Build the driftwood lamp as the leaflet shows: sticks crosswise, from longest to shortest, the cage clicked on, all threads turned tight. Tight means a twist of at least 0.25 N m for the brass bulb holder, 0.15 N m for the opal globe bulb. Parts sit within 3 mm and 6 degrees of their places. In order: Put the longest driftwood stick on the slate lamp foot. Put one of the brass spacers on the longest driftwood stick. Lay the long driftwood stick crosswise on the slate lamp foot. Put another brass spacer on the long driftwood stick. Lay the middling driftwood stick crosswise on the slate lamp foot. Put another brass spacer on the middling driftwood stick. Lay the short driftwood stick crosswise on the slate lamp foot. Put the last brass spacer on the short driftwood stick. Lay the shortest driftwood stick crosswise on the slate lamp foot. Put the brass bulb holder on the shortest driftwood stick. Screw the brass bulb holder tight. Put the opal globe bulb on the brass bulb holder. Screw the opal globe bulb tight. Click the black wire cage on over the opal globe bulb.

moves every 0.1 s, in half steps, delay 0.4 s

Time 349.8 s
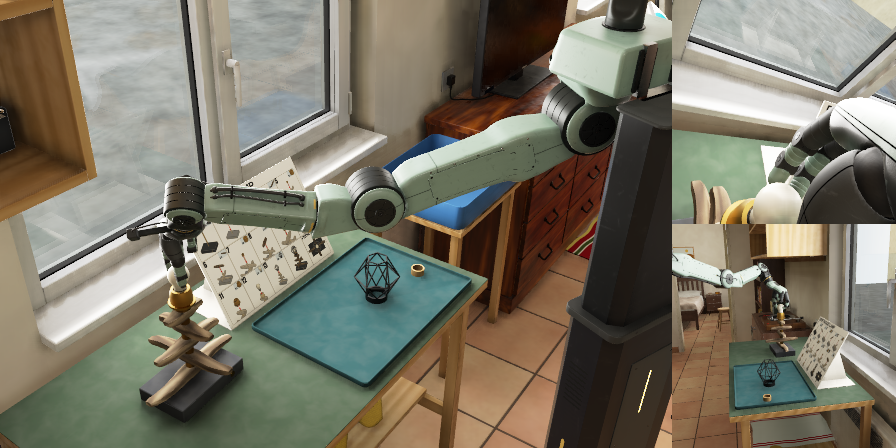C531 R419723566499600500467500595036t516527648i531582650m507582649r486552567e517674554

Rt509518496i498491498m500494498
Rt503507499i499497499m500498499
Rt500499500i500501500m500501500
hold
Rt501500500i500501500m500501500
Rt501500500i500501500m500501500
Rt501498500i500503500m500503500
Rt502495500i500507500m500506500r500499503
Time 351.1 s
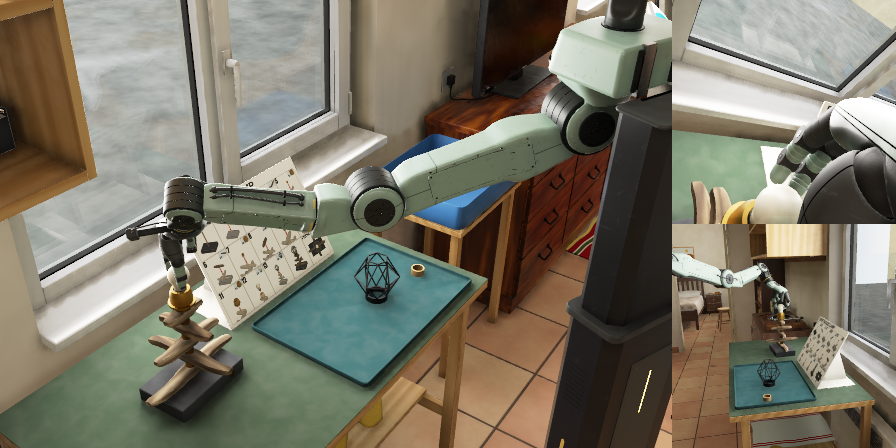C531 R419723566499600500467500595045t516523648i531586650m507586649r486552568e517674554

Rt500501500r500499503
hold
R502500499500498500500t500501500i500499500m500499500r500500501
R501500502499490498500t500503500m500498499
R501500502499478498500t501507500i500496500m500496499r500500498
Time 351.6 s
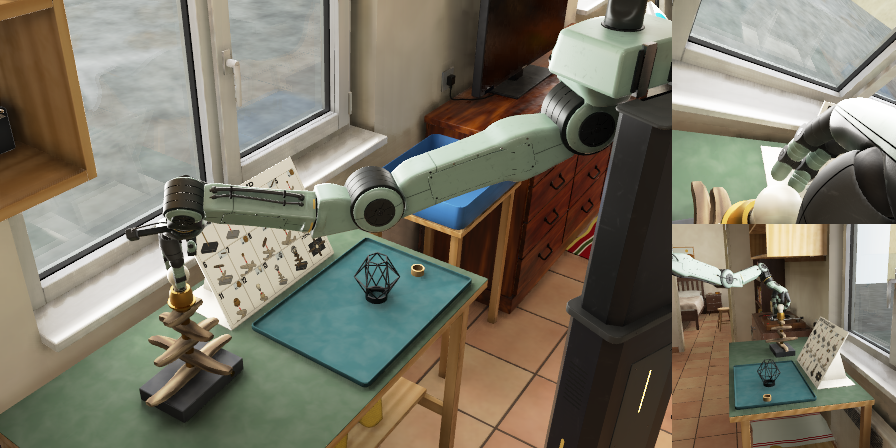C531 R419723566499600500467500595051t519521648i531590650m508591650r486549578e517674554

R501500502500464500500t500501500i500499500m500499500r500499500
R501500502500452500500r500500501
R501500502500442500500t499498500i500502500
R501500502500434500500i500501500m500501500
R501502502500438500500t500503500i500496500m500496500
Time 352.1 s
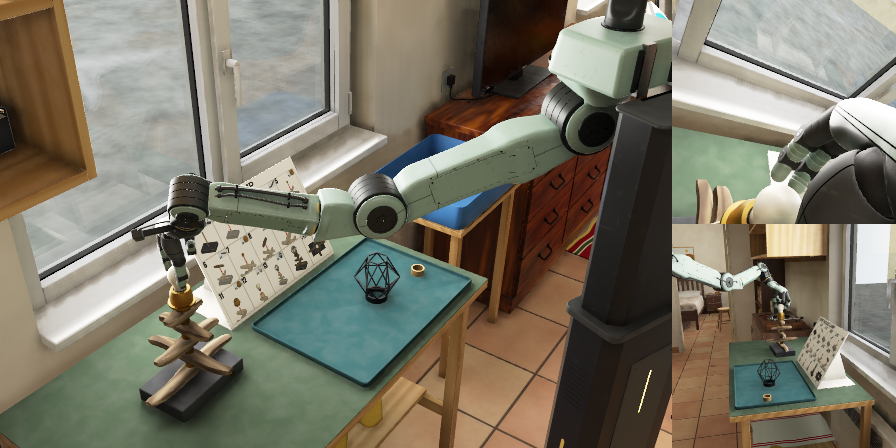C531 R419723566500600499456501590044t520525649i531588650m508588649r486549579e519678555

R501500502500452500500t500505500i500495500m500495500
R501500502498470501500t500505500i500495500m500495500
R500500500t500499500i500495500m500495500
Ri500499500m500495500
Rt500504499i500498499m500499499
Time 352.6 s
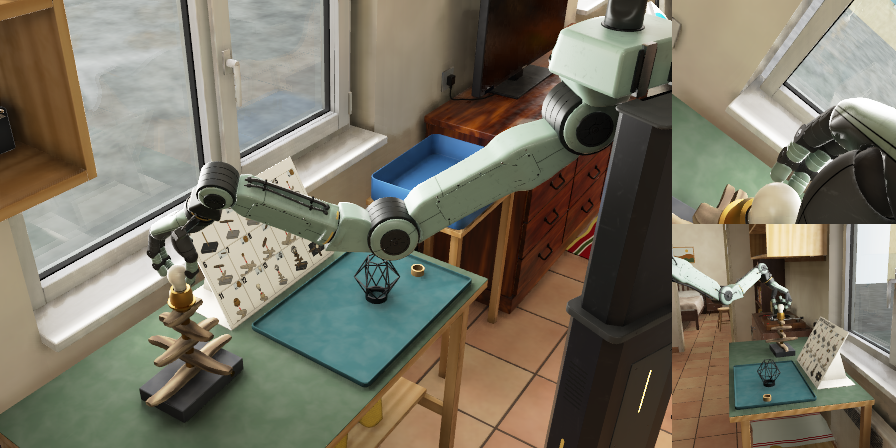C531 R419723566501600501415500553044t520524649i531587650m508587650r486549580e526695561

R502500499500500500500t500513498i499496499m500497498r500500497
R502500499t501521496i499492498m499494497r500500496
R500500500500510500500t501522495i499491498m499491497
R499500503500526500500i499490498r500500497
R499500503500536500500i499490498m500490497r500500497
